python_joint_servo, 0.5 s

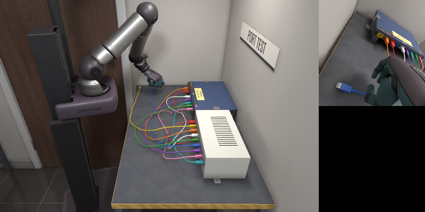R joints -15 54 43 114 85 -67 -28, 415 257 38, 4 5 -100, 86 -52 1, 7, tips 17 32 106, 18 63 108, 7 44 74, -10 40 66, -21 39 60. Torso joints 695. Base. Camera 104 -1018 710, 21 82 -52, 97 -26 -1
arm.servo_j([-0.256, 0.949, 0.758, 1.984, 1.484, -1.171, -0.483])
arm.gripper.move(0.007)
arm.move_thumb(0.017, 0.032, 0.106)
arm.move_index(0.018, 0.063, 0.108)
arm.move_middle(0.007, 0.044, 0.074)
arm.move_ring(-0.010, 0.040, 0.066)
arm.move_little(-0.021, 0.039, 0.060)
torso.move(0.695)
base.move(0.000, 0.000, 0.000)

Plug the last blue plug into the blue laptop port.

arm.servo_j([-0.265, 0.949, 0.750, 2.049, 1.357, -1.100, -0.516])
arm.move_thumb(0.017, 0.031, 0.106)
arm.move_index(0.018, 0.062, 0.108)
arm.move_middle(0.007, 0.044, 0.075)
arm.move_little(-0.022, 0.039, 0.059)
